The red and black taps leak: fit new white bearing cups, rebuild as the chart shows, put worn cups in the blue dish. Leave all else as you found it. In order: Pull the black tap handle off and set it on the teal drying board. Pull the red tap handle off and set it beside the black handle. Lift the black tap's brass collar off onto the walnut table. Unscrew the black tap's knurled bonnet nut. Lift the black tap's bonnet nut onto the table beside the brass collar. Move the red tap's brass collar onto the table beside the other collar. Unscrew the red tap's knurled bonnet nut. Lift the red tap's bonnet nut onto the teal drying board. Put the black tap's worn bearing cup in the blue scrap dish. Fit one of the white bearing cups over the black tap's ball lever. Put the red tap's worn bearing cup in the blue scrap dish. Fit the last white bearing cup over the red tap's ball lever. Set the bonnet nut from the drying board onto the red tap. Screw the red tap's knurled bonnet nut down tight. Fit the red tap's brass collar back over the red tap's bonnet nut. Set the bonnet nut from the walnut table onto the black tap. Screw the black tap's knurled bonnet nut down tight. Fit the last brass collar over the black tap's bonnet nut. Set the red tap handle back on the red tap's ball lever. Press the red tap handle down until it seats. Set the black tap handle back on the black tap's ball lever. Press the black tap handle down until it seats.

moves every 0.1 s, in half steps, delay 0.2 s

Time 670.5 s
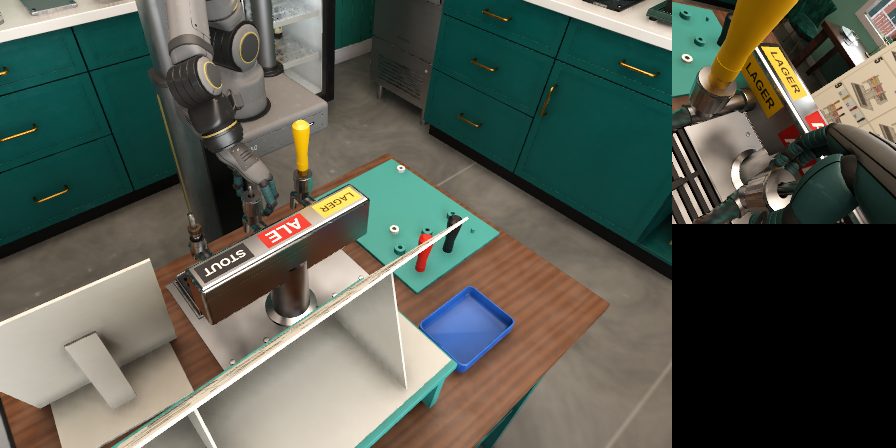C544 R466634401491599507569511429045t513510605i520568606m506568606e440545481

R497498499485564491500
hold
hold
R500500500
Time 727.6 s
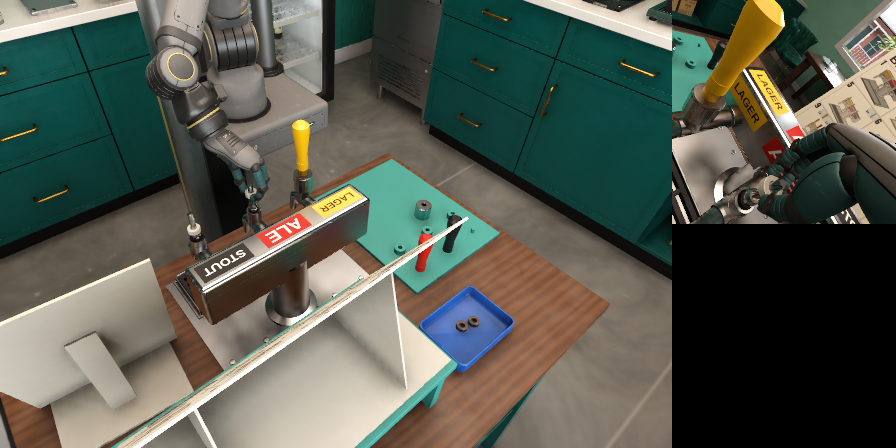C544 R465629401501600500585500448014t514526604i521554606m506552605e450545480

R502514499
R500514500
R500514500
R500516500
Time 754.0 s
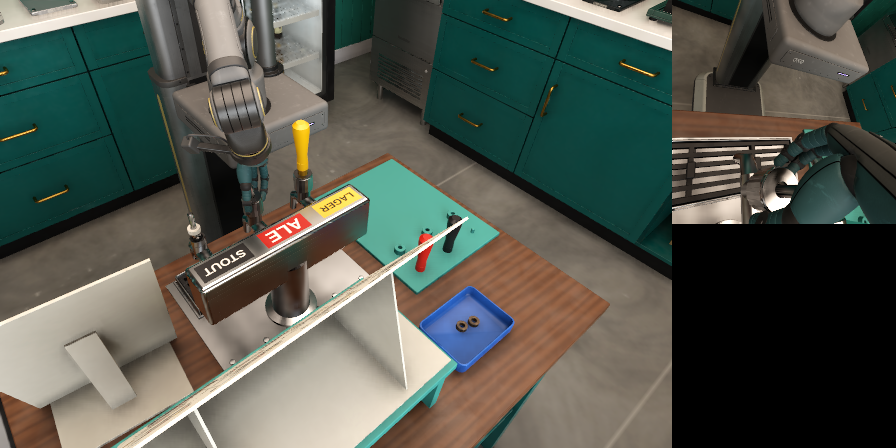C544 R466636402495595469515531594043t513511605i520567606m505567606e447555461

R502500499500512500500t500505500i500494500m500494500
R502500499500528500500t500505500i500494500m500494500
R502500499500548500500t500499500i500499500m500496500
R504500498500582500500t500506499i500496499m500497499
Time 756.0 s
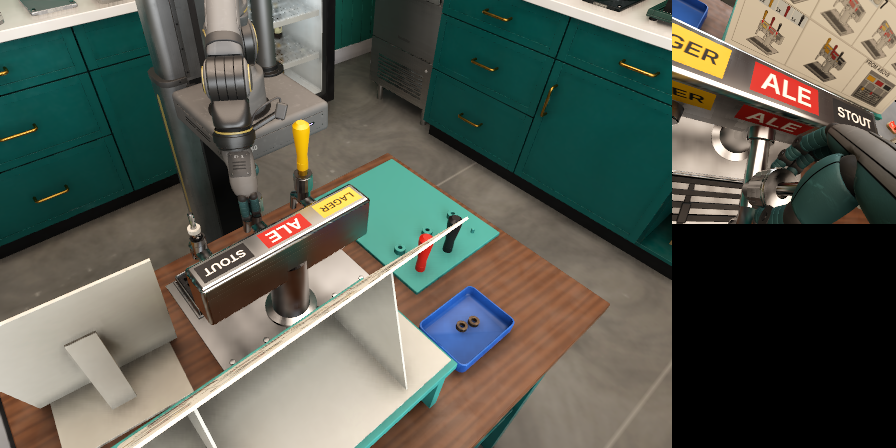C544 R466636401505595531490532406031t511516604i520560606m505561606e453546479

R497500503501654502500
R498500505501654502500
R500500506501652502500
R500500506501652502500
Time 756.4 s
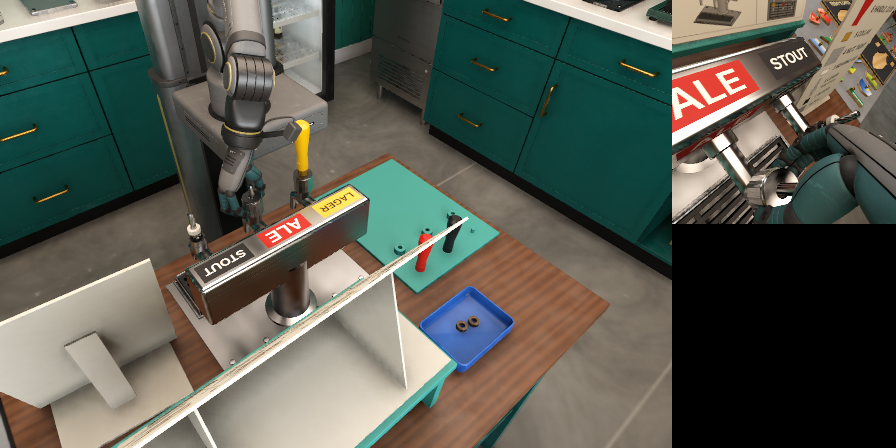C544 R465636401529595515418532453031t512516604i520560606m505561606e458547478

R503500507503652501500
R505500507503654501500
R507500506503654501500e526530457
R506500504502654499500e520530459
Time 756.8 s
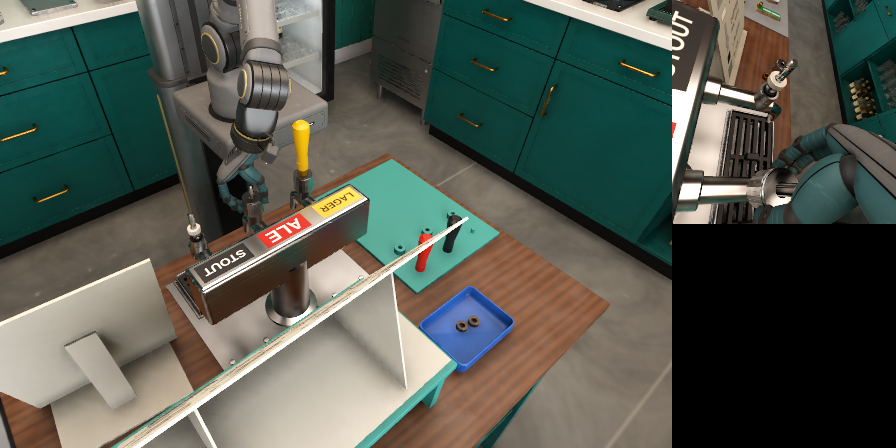C544 R465636402530595489410532530031t512517604i520561606m505561606e465551473

R508500503502646499500
R505500502502606499500
R504500500502560499500
hold
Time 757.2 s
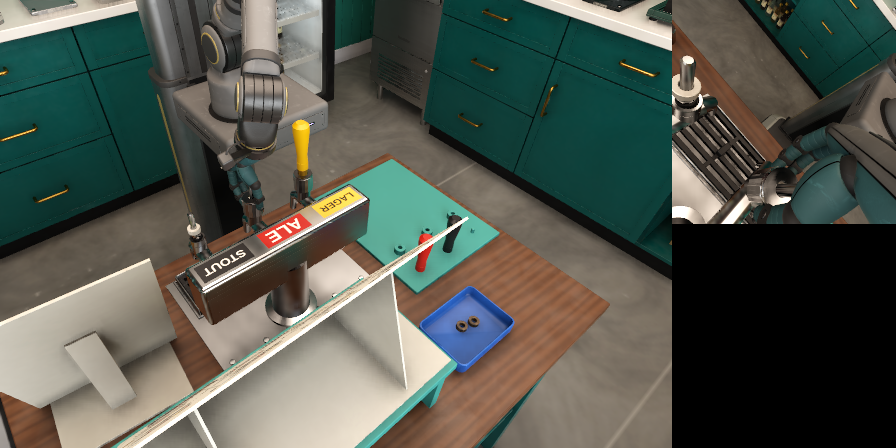C544 R466636402515595473452531582031t513517605i520561606m505561606e467555467

hold
hold
hold
R499500498500496500500t502512498i499492498m500493498
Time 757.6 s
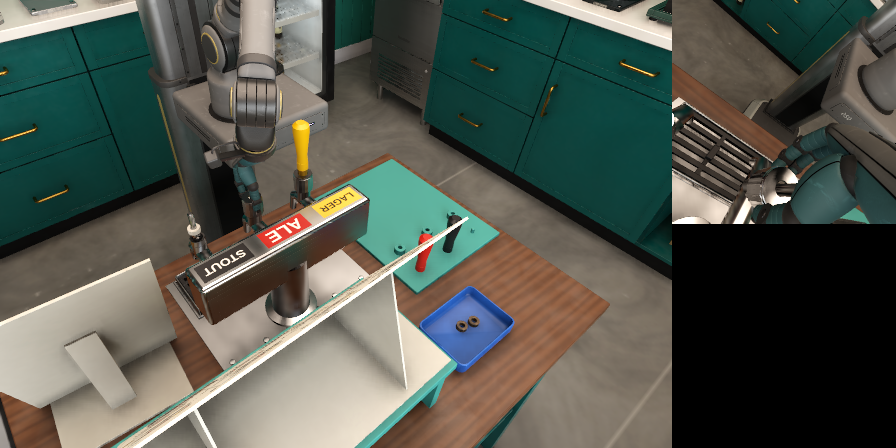C544 R466636402513595472457531585031t514517605i520561606m505561606e468556466

R499500498500490500500t501504499i500497499m500498499
R498500496497474499500t500499500i500501500m500501500
R497500497497454499500t500499500i500501500m500502500
R496500495499418498500t499498500i500502500m500502500
R495500493500386500500t500498500i500502500m500502500
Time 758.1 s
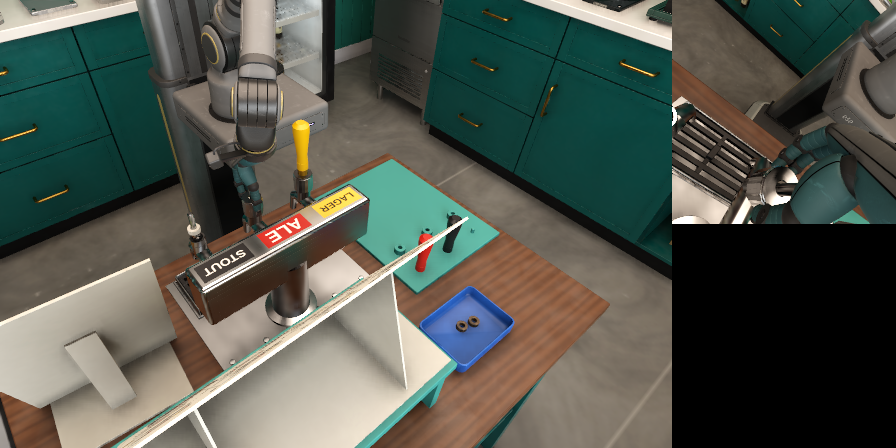C544 R466636402516595473451531582034t514516605i520562606m505562606e467555467

R497500493500362500500t499494500i500506500m500506500
R497498493500352500500t499495500i499506500
R499498492500348500500t499497500i499504500m500505500
R500498494501346502500i500501500m500501500
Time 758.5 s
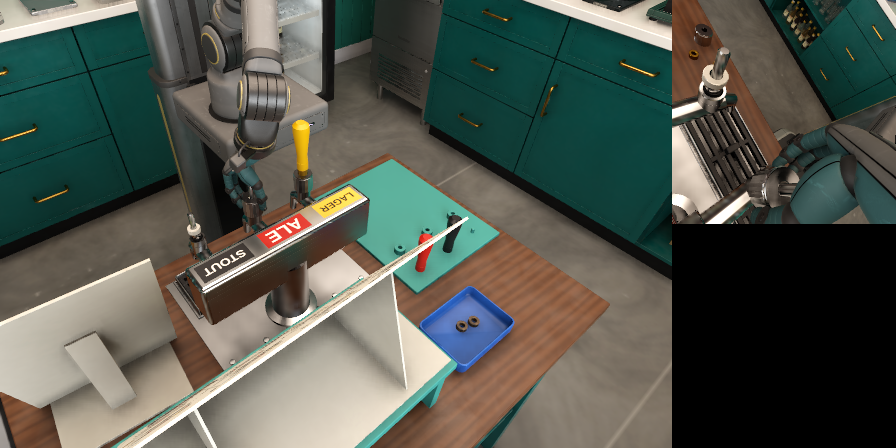C544 R466636401529595487414532539042t514512605i520566606m505566606e465552472

R501498493498346501500
R504500494498346501500
R506500493498346501500i500499500
R506500493498346501500
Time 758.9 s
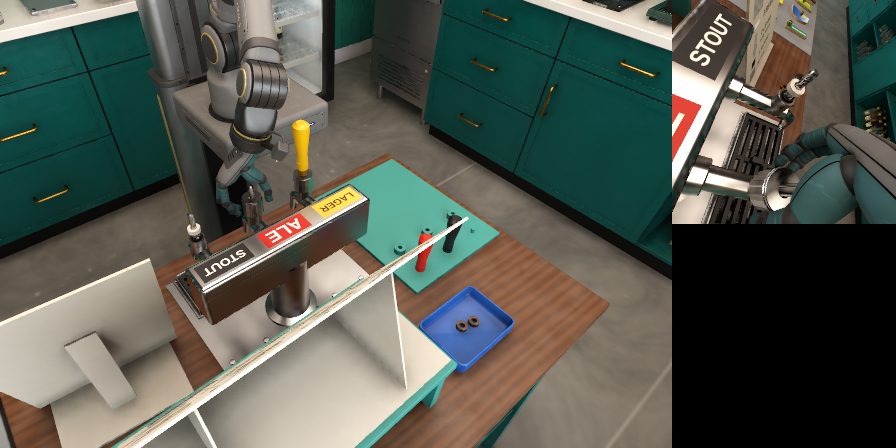C544 R466636401529595513413532462046t513510605i520569606m505569606e459548477

R507498495498348501500
R505498496498348501500
R506498498500348500500
R506498498500346500500
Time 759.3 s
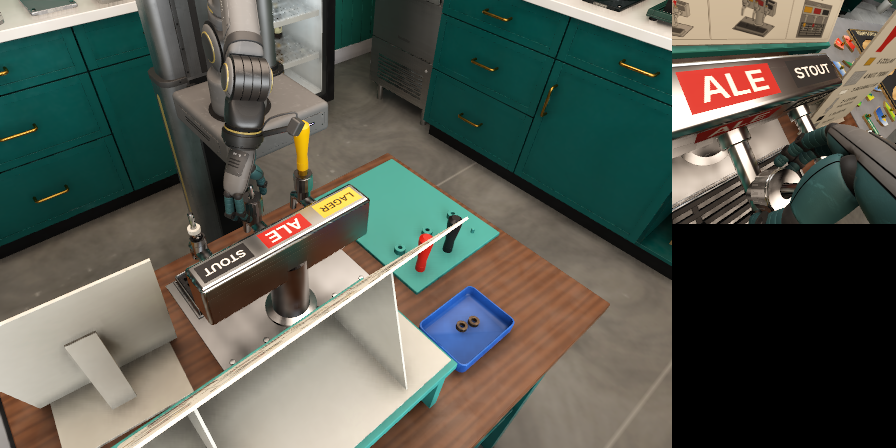C544 R466636401511595530470532410045t513510605i520568606m505568606e453546479

R506498500500346500500
R507500501499346498500
R506500504499346498500
R504500505499344498500
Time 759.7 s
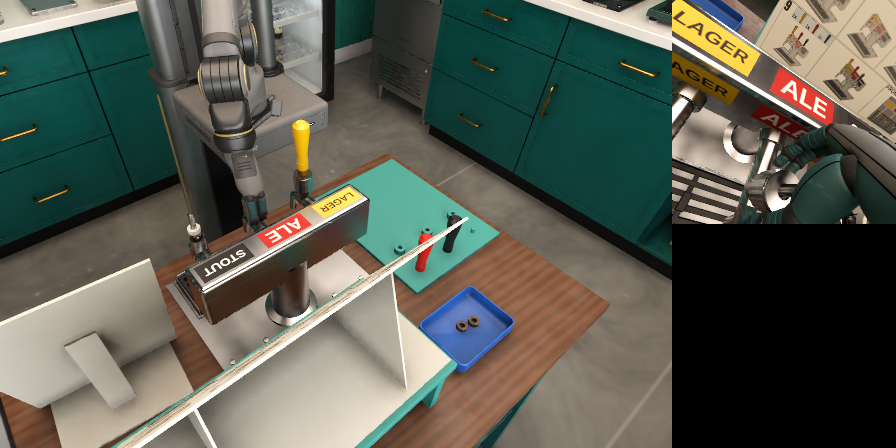C544 R466636401484595528546532417045t513510605i520568606m505568606e450547476

R502500506499344498500
R502500506501344497500
R500500506501346497500
R499500507501346497500
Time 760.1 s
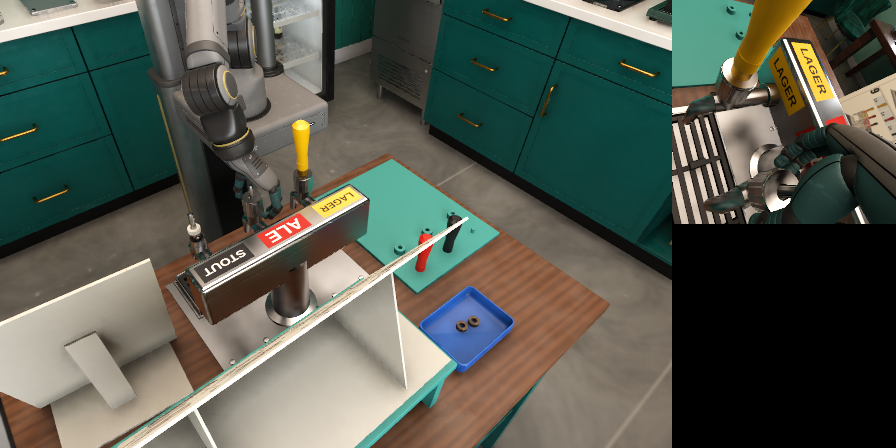C544 R466636401469595507592532480045t513510605i520568606m505568606e447550469

R497500508500346500500
R496498506500346500500
R495498504500346500500
R494500502502354499500
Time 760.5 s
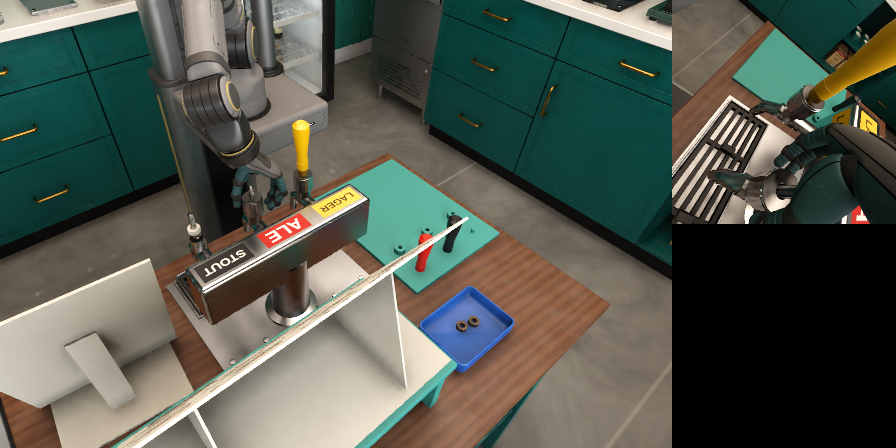C544 R466636402474595481577532556045t513510605i520568606m505568606e446553463

R496500500502394499500
hold
R500498500500476500500
hold
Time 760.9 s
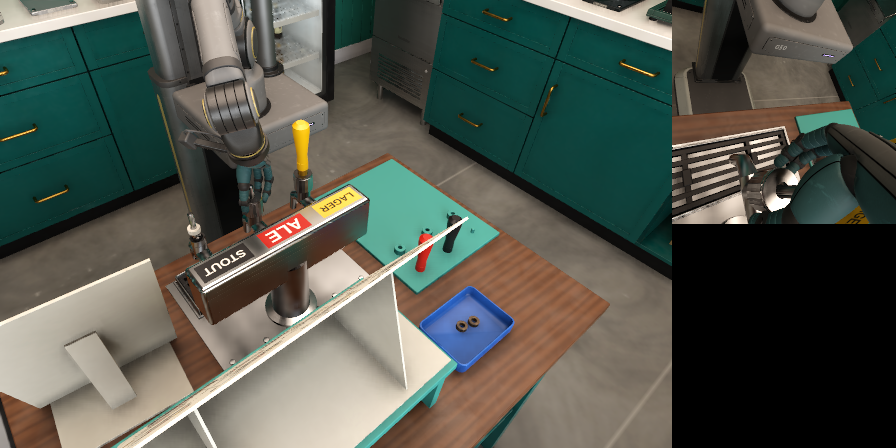C544 R466636402494595470518531593045t513510605i520568606m505568606e447555461

hold
hold
R497498499t500503500i500497500m500497500
R496496500500504500500t500505500i500495500m500494500
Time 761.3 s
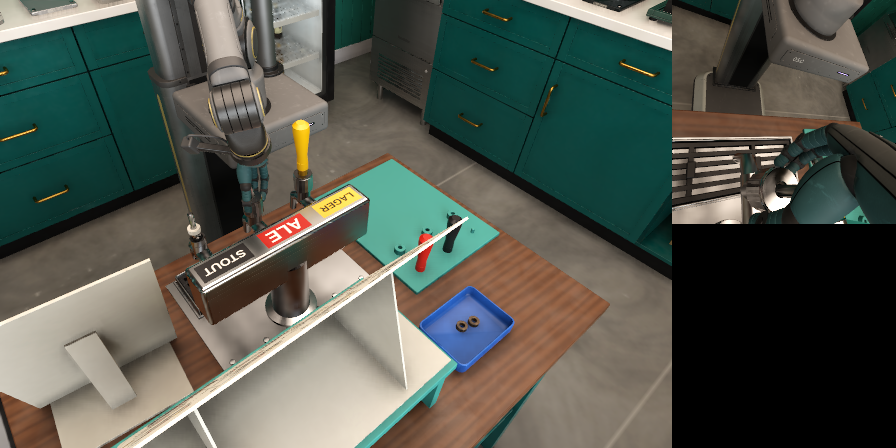C544 R466636402495595469515531594045t513510605i520568606m505568606e447555461

R496496500500506500500i500495500
R498498501500512500500t500505500i500494500m500494500
R502500499500528500500t500504500i500494500m500494500
R504500498500548500500t500499500i500494500m500494500
R503500497500582500500t500503499i500498499m500498499
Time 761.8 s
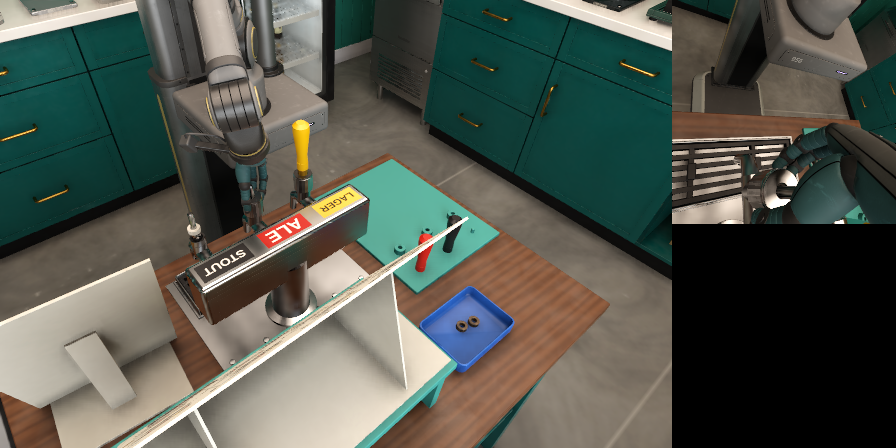C544 R466635402493595470521531593034t513515605i520561606m505562606e447555461

R505500496500614500500t501510498i499495498m500496498
R505500491500638500500t502517497i499493498m500494497
R505500491500648500500t503517497i499492498m500492497
R503498492500652500500i499491498m500491497
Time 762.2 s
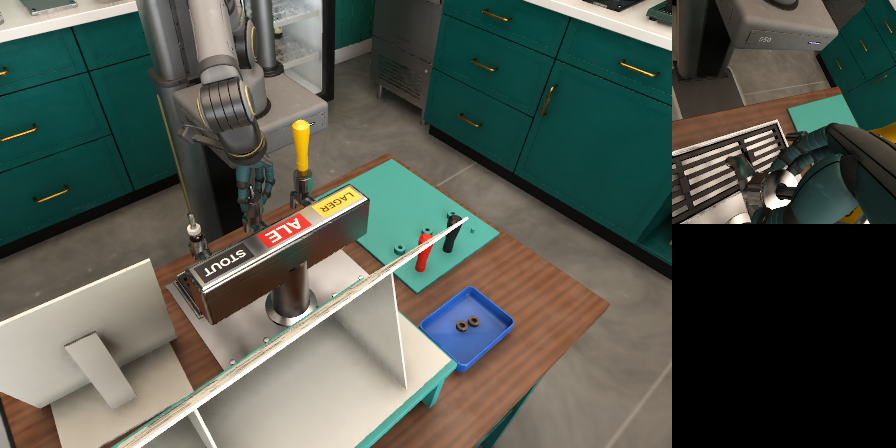C544 R466636402481595475558531575033t512515604i520561605m505561605e446554463

R501498491500654500500t503514497i499492498
R499498492499654498500t503516496i498491498
R497498493499654498500
R497498493499652498500
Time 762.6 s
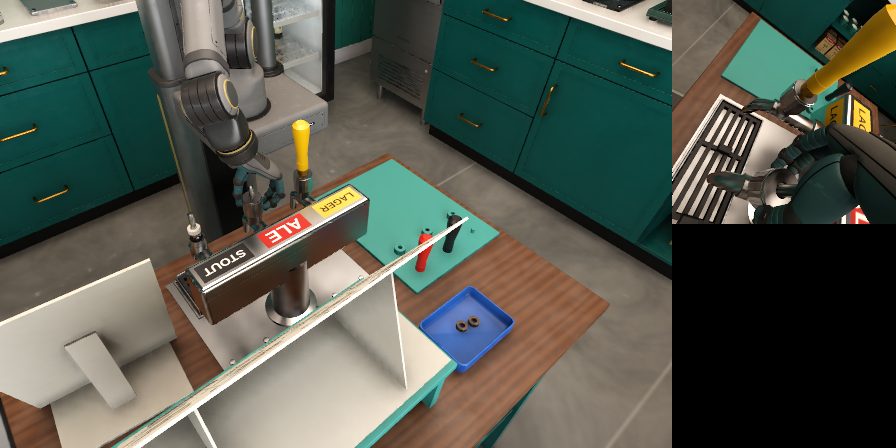C544 R466636401468595501595532499032t512516604i521560605m506561605e447550468

R495498493500654500500t503516497
R493498494500654500500
R491498495498654501500
R492498497498652501500
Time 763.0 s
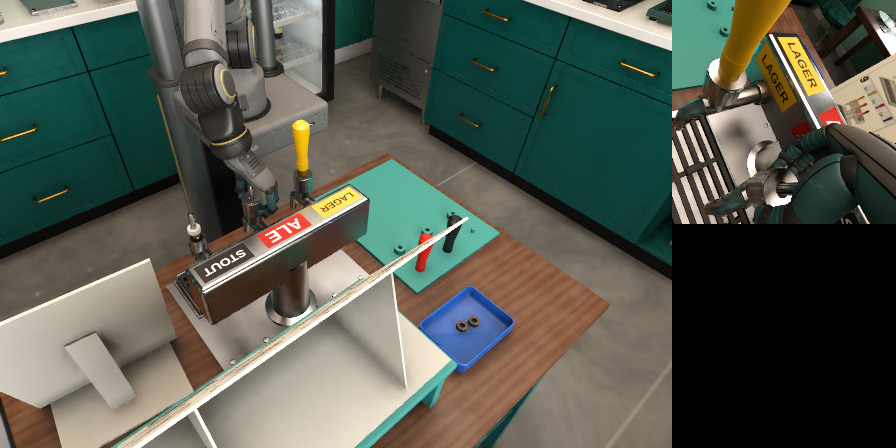C544 R466636401480595524563532429032t513517604i520561605m506561605e449547475

R493500499498652501500
R492498501500652500500
R492498501500652500500
R493500503501654502500
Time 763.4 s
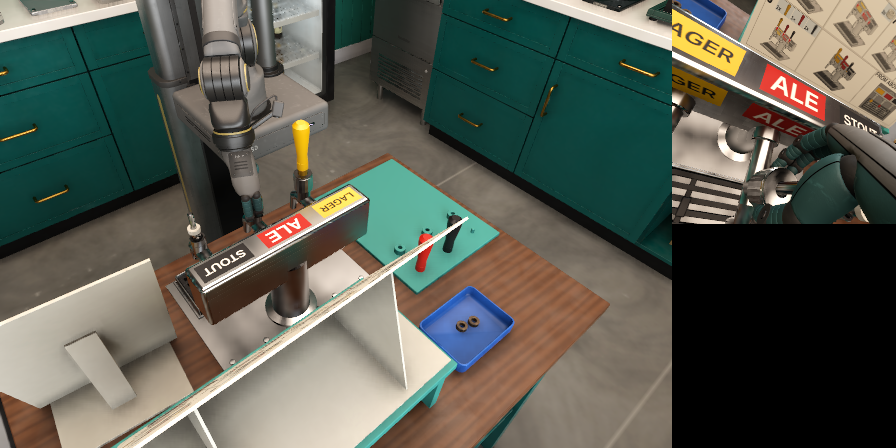C544 R466636401501595532499532405032t513517604i520561605m506561605e452546479

R493500505499654503500
R493500505500654504500
R496498506502654504500
R497498508501654502500
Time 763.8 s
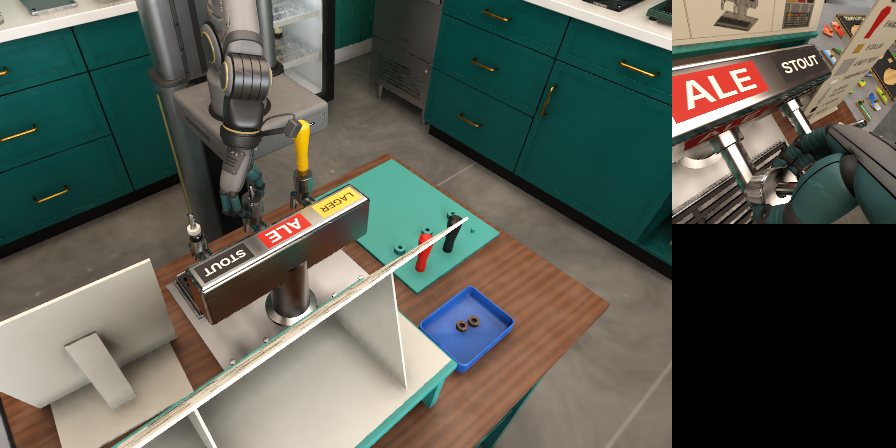C544 R465636401525595520429532437032t513517604i520561605m506561605e458547478

R499498507501654502500
R500498506501654502500
R500500506503652501500
R503500507502652499500
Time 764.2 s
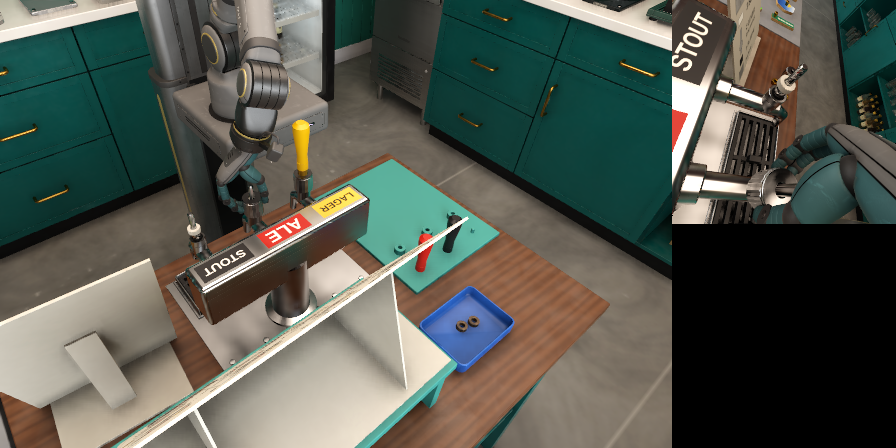C544 R465636401530595492407531520032t513516604i520560605m506561605e464551473

R504498505500644500500
R503498503500606500500
R503498501500562500500
hold
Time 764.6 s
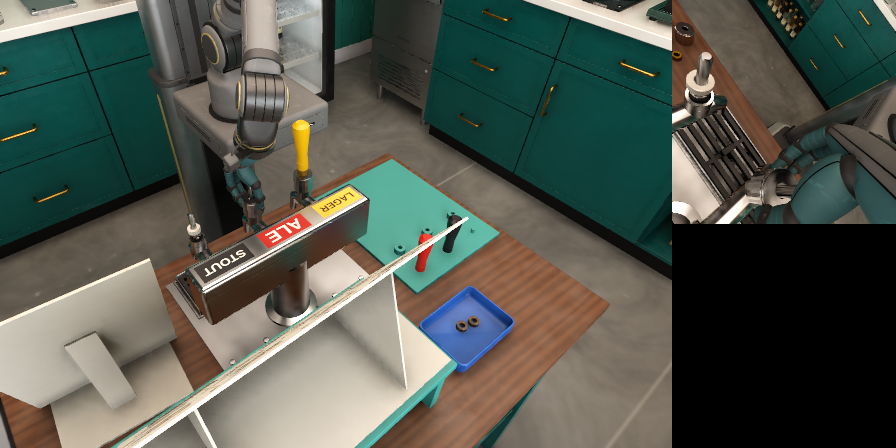C544 R465636402516595474448531579032t513516604i520560605m506561605e468555467

hold
Rt502511498i499494499m499493498
hold
Rt501508499i500495500m500495499
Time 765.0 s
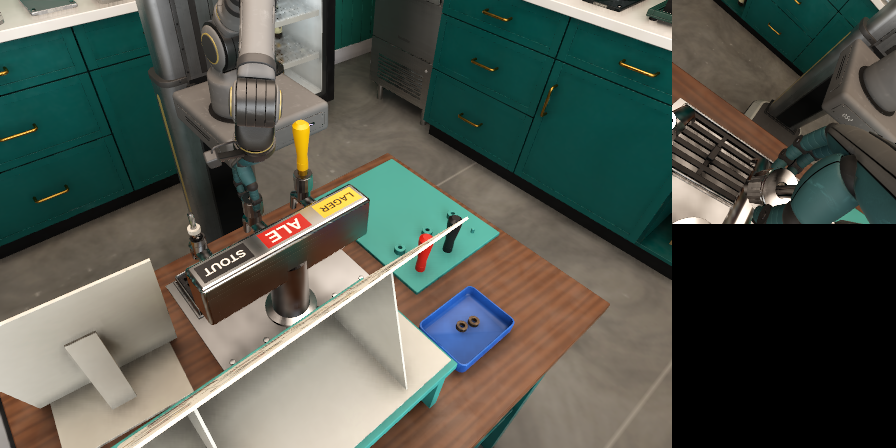C544 R465636402513595472457531585032t513516604i520560605m506561605e468556467

R498498501500496500500t500503500i500498500m500498500
R498500501500490500500t500499500i500500499m501501500
R497500499500474500500t500499500i500501500
R497500497500454500500t500499500i500502500m500503500
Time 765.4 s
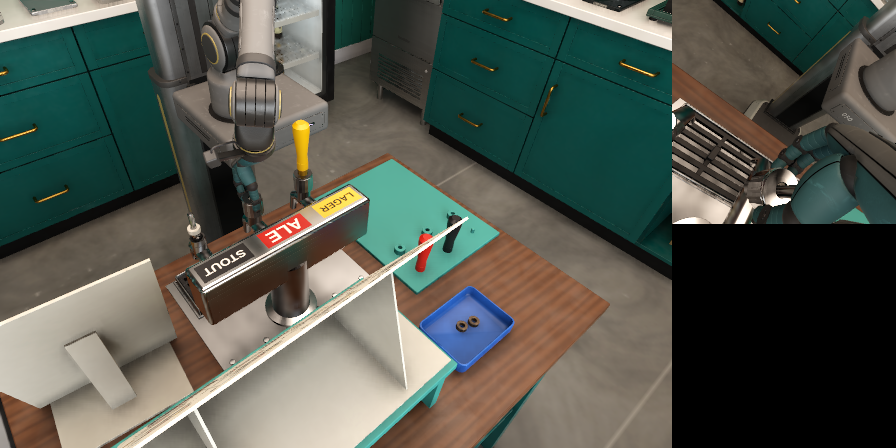C544 R465636402514595472456531584033t513515605i520561606m505561606e468556467

R497498497500420500500t500498500i500503500m500503500
R496500495500390500500t500495500i500505500m500506500
R496500495500370500500t500496500i500505500
R497500493500360500500
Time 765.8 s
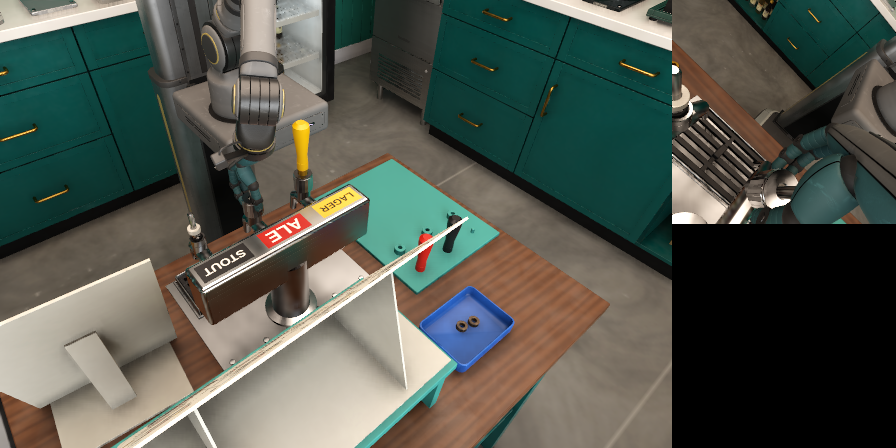C544 R465636402521595477434531569038t513513605i520564605m505564605e467554469

R499498492500356500500
R501498491500356500500
R501498493500356500500
R502498495501356502500
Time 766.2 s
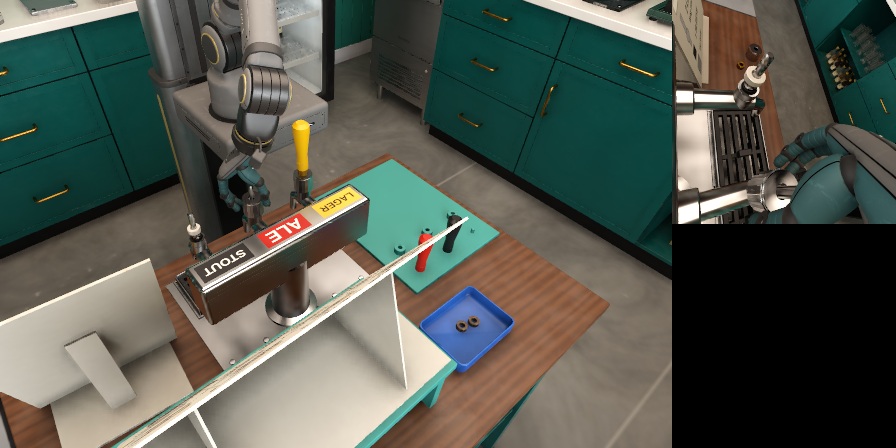C544 R465636401531595498405532505045t513510605i520568605m505568605e462550474

R504498494501356502500
R504498494498356501500
R507500495500354500500
R505500496498354501500
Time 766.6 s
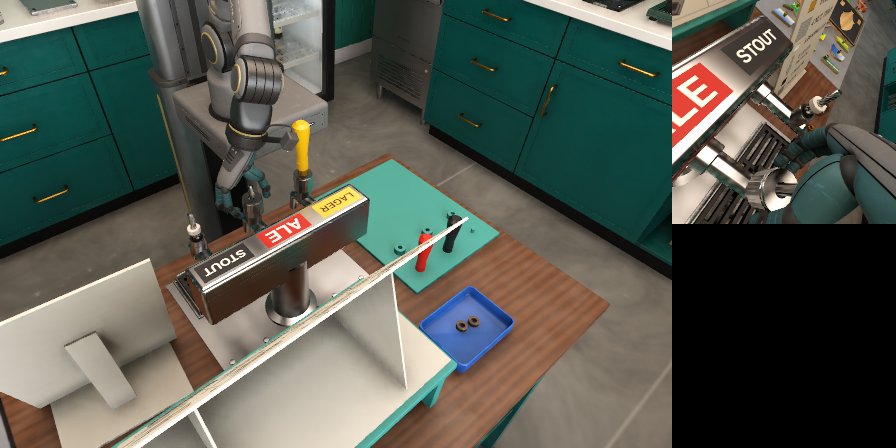C544 R465636401523595521429532437045t513510605i520568605m506568605e457547479

R506500498498354501500
R506498498497356499500
R506498500499356498500
R506498500500356500500
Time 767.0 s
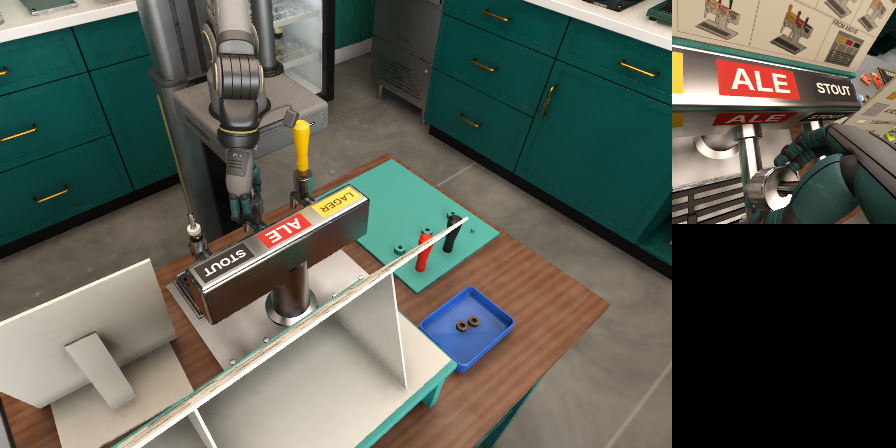C544 R466636401501595532496532405045t513510605i520568605m506568605e452546479

R507500501500354500500
R505500502499354498500
R504500505499354498500
R502500506499354498500
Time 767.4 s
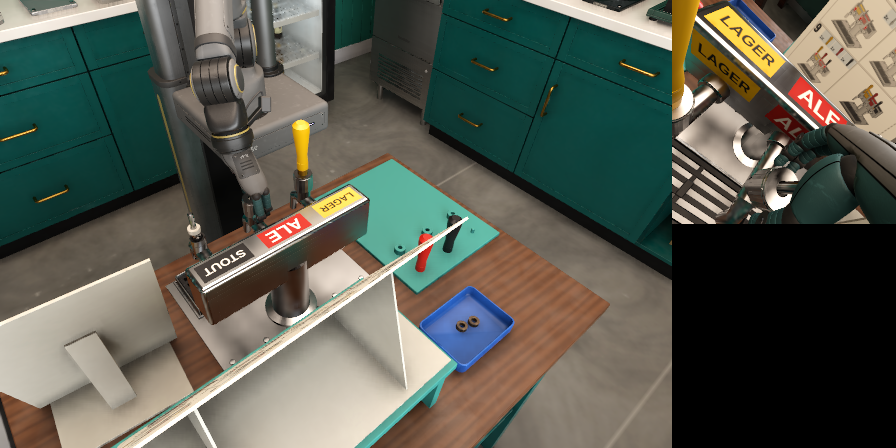C544 R466636401476595521570532437045t513510605i520568605m506568605e449547475

R502498506500354496500
R500498504501354491500
R497498503506354483500
R494498502512356476500
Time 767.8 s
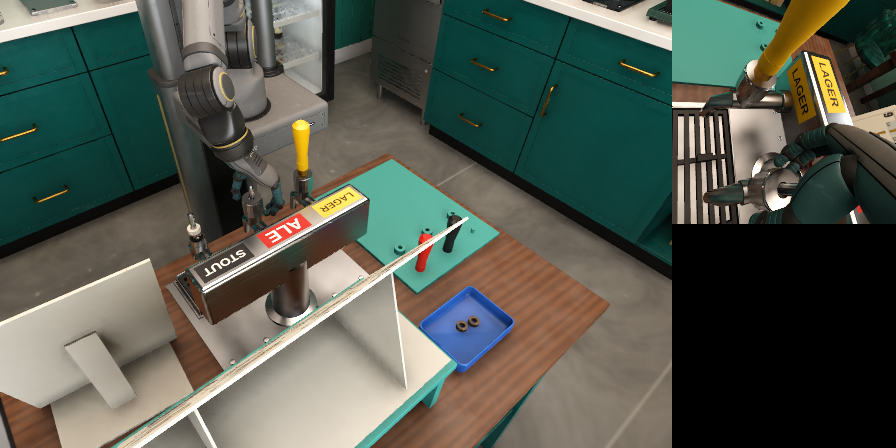C544 R466636401470595498595530506045t513510605i520568605m506568605e447550468

R492498501517356474500
R494498500524356475500
R495498498530356479500
R495500498531364485500
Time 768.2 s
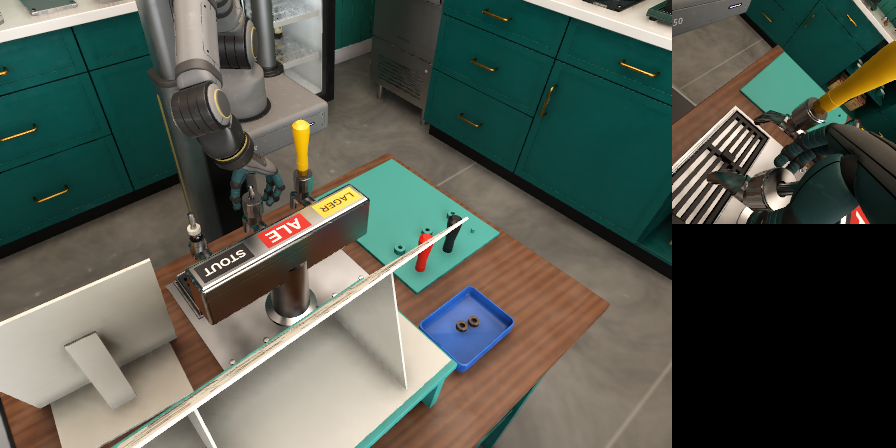C544 R466635402486598488571518568045t513510605i520568605m506568605e445558457

R497500497524400490500
hold
hold
hold
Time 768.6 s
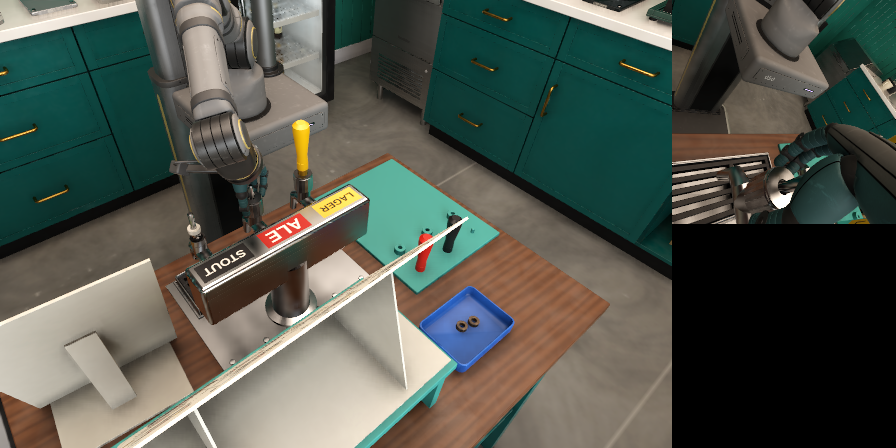C544 R465635401500600499510501599045t513510605i520568605m506568605e447567448

hold
hold
R500498500500502500500t500504500i500497500m500497500
R500498500500504500500t500506500i500495500m500495500
R500498500500508500500t500506500i500495500m500495500
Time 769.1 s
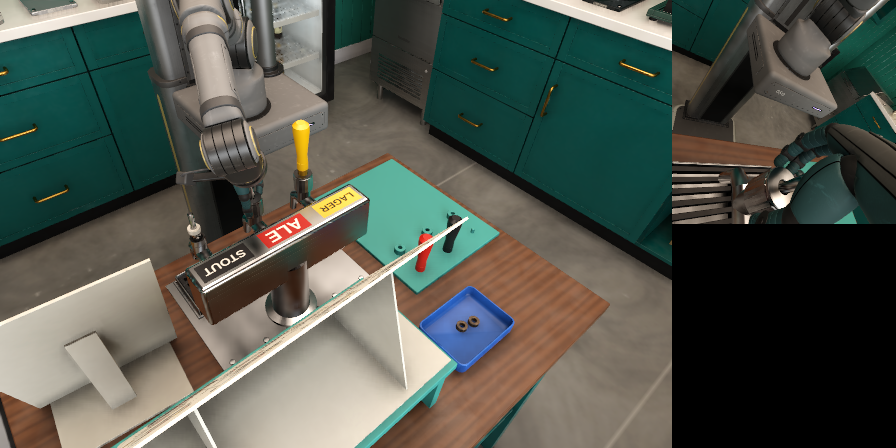C544 R465635402500600500507500600045t513510605i520568605m506568605e448568448

R500500500501512502500t500505500i500494500m500495500
R502500499500528500500t500501500i500494500m500495500
R502500499500546500500t500499500i500494500m500495500
R501500502500576500500i500494500m500495500
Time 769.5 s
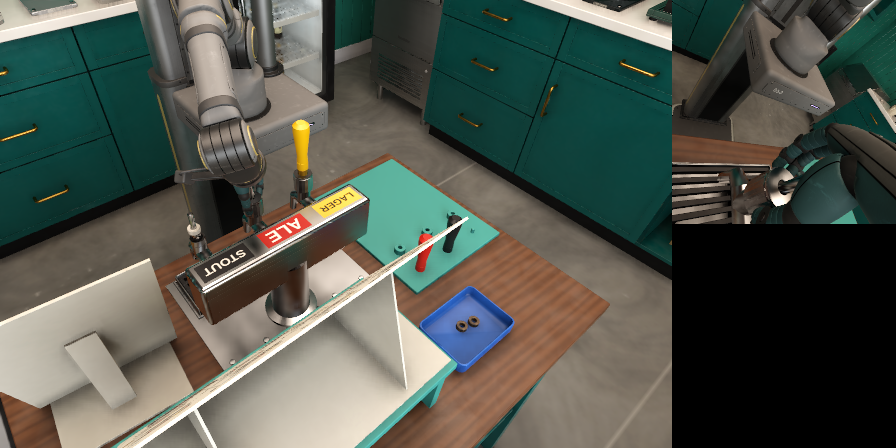C544 R466635402500600500512500599034t513515605i520562605m505563605e447568448

R500500500500602500500i499499500m500494500
R502498499500622500500t500504499i499497499m500498499
R501498497500630500500t501511498i499495498m500496498
R500498496500634500500t501517497i499492498m499494497
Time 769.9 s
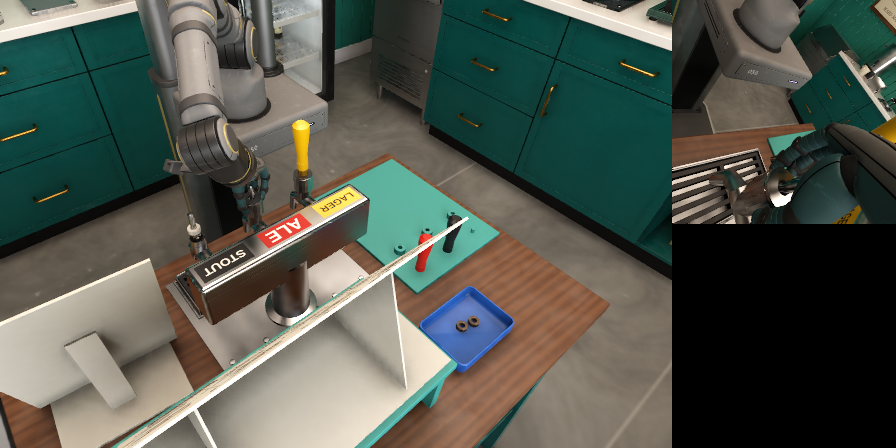C544 R466635402499600500550500586032t512514605i520558606m506559606e443563452

R498498496499634498500t503518496i499491498m499493497
R499498498499634498500m499492498
R499498498499634498500t503515497m500493498
R499498498499634498500t503516497i498490498
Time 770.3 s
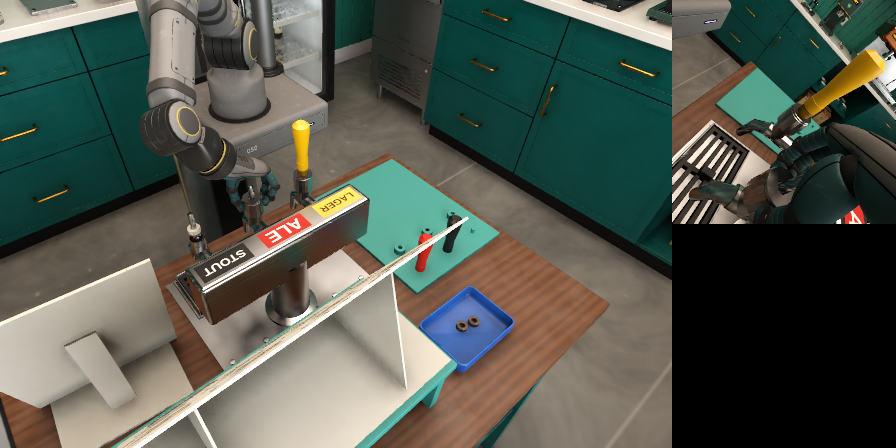C544 R466636401499600500597501523029t511516604i521557605m505558605e440554462

R497498499500628500500t505517496m500492497
R497498497500594500500t507517497
hold
Rt510517497
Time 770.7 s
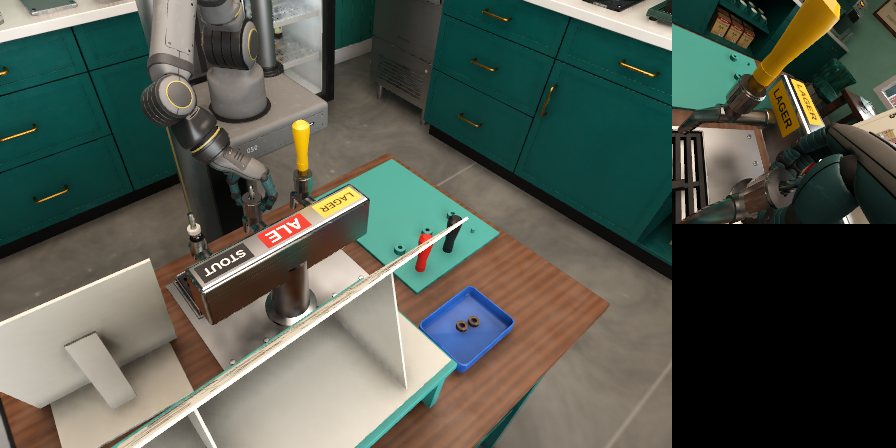C544 R466635402500600500593500462028t507516604i521556606m505558605e442547476

R497498497500508500500
hold
Rt511516497i498491497m499490497
Rt512520495i497489496m499488496
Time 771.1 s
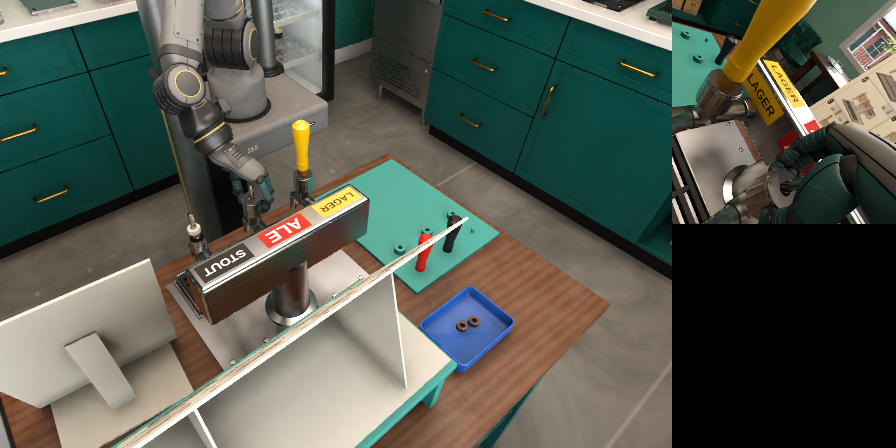C544 R466635402500600501586500448028t508517604i521556606m506559605e443546478

Rt513530490i497484494m499483493
R498500496498502501500t512532488i496482494m499482493
R497498497498504501500t512533488
R498498496498510501500
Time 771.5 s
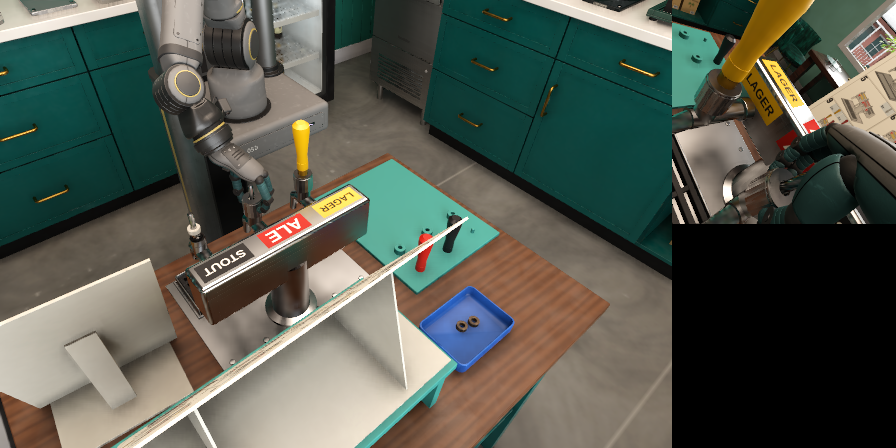C544 R466635401500600501585500448027t509518604i521556605m505558605e443546478

R498498496500522500500i496482493
R497500497500534500500
R497500497500544500500
R496498495500548500500t515533487
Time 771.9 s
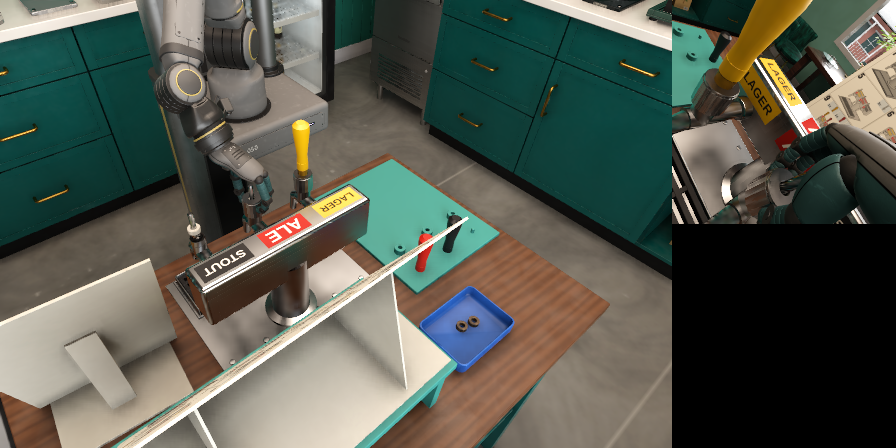C544 R466635402501600500582500442027t508518604i521556605m504558605e443545479

R499500498500494500500
Rt520533487m500482492
hold
hold
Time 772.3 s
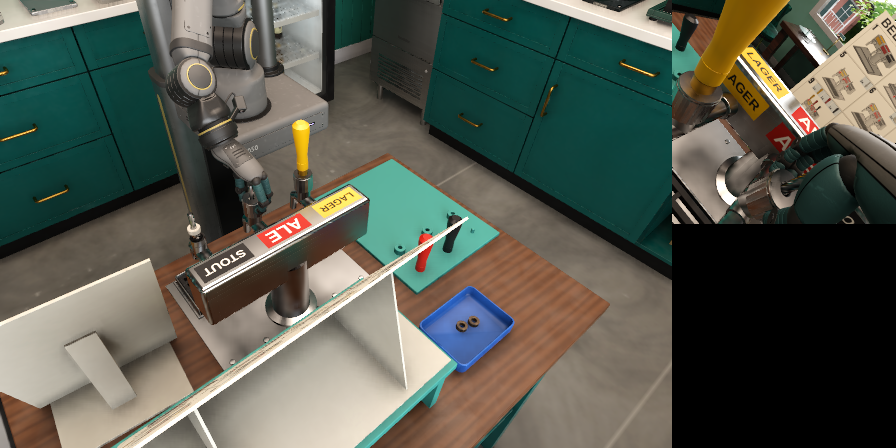C544 R466635401501600500574500433026t506518604i520556605m504558606e444545481

hold
Rt513526492i498485495m500487495
R501500502500500500500t505509499i499495499m500496499
Rt500499500i500501500m500501500
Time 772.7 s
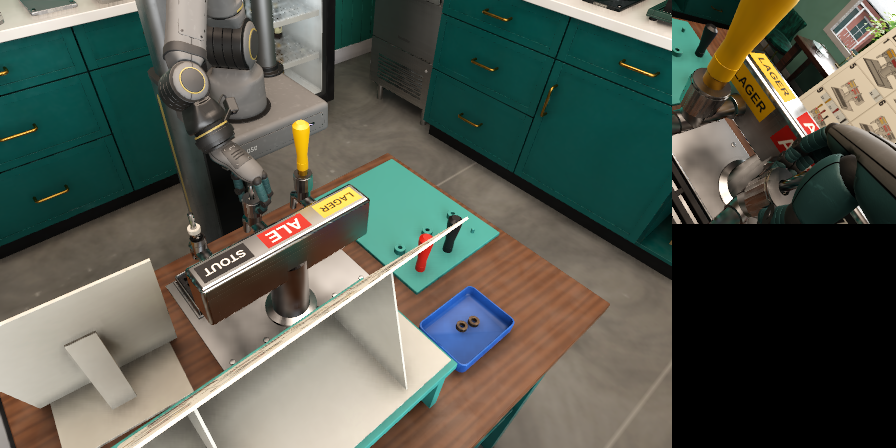C544 R466635401501600500579500438028t508517604i520557605m505558606e443545480

Rt500499500
Rt501498500i500502500m500501500
Rt501498500i500502500m500502500
Rt502495500i500505500m500505500
Rt503494500i500508500m500509499
